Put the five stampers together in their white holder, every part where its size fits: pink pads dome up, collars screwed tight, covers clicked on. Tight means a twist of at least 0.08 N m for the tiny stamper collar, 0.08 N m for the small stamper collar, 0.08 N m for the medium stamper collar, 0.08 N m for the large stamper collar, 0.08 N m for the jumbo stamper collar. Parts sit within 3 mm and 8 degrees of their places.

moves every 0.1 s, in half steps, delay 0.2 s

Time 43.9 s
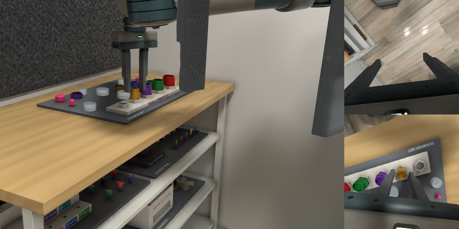C517 R473563533500600500421500438042e491495451 L516515325500600500562500422128e600460316

R492478601500376500500
R490492615499360502500e467512607
R491502620499352502500e471522615
R492512616499354502500
R492524606499366502500
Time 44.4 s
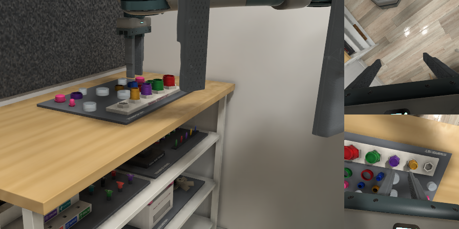C517 R472556547501600500468500405039e485491464 L516515325500600500562500422128e600460316

R493532587499390502500
R497536557501426502500
R500532531
R501520513502482501500
R503508505502494501500
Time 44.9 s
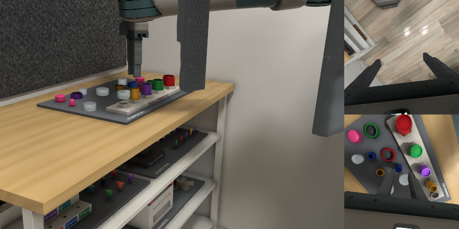C517 R470560566501600499548498412039e482496483 L516515325500600500562500422128e600460316

R502502501
hold
hold
hold
R502504499
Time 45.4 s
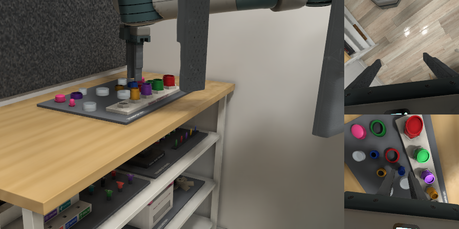C517 R470563567501600500555499417039e482498484 L516515325500600500562500422128e600460316

R502512499499500502500
R502526499
R502534501
R502534501
R502528501
R502516501
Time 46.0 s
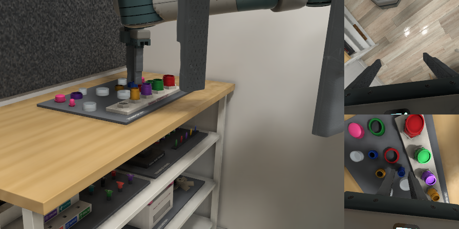C517 R470567567500600500555500416039e482500484 L516515325500600500562500422128e600460316

hold
hold
R502498499500500500461
hold
hold
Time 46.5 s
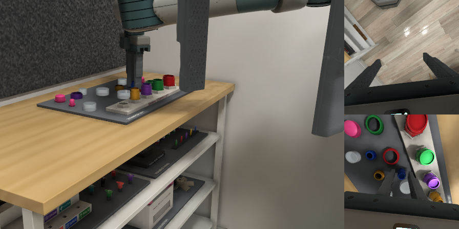C517 R469571567500600500555500416039e483502484 L516515325500600500562500422128e600460316

hold
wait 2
R502486501
R502472499
R503444490
R502422476500502500500
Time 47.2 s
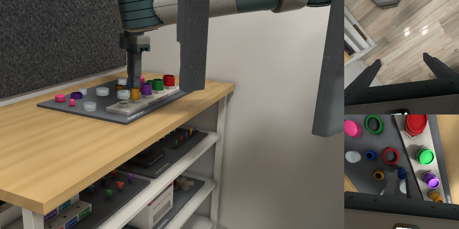C517 R469570567500600500555500416022e483502484 L516515325500600500562500422128e600460316

R500408446500506500500e501456442
R497410412500510500500e509460413
R495426381500514500500
R492446359500514500500
R491470348498516499500
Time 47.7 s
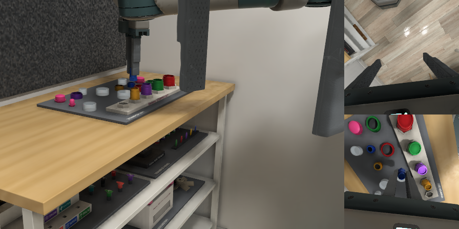C517 R469556559500600500552500415022e483495478 L516515325500600500562500422128e600460316

R491492347498516499500
R493516355498516499500
R495536370500514500500
R498550400500510500500
R500558430498508499500
